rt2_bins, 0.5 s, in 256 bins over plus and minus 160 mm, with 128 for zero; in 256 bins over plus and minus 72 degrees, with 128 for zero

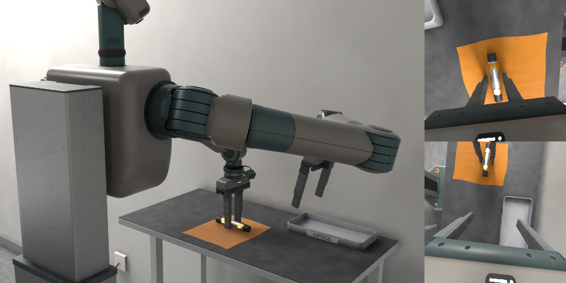R 619 -259 148, 2 24 -97, 100 -8 0, 128. L 570 -5 17, 0 0 -100, -100 8 0, 42. Base. Camera -787 -948 677, 78 59 -22, 61 -80 0

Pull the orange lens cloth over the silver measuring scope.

0 135 188 101 128 128 128 130 153 147 160 117 129 128 207 128 128 128
